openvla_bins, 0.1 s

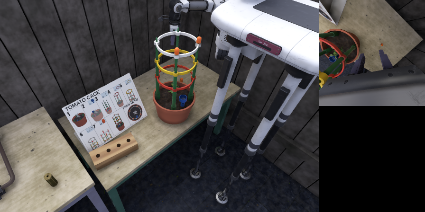R 82 -418 1374, -5 67 74, 0 -74 67, 42. Base. Camera 1153, 0 -67 -74

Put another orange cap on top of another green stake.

134 138 146 128 128 127 98 128 128 128
